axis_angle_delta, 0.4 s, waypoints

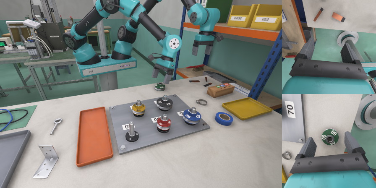R 649 131 66, 5 -34 -94, -99 -13 0, 83. L 642 430 170, 1 0 -100, -26 -97 0, 78. Camera 1194 -289 380, -75 41 -52, 48 88 0

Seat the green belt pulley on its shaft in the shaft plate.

right position: 0.1 -0.2 -3.1; rotation: 0.38 0.12 0.92 0.1
left position: 0.0 0.0 0.0
